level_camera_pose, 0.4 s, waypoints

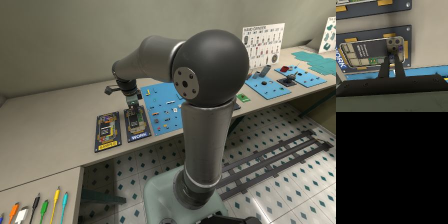R -167 447 396, 2 100 0, -30 0 95, 11. Camera 485, 0 76 65, 100 0 0
R458612349502600500470500595011

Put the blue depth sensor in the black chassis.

R454613350500600500467500594009
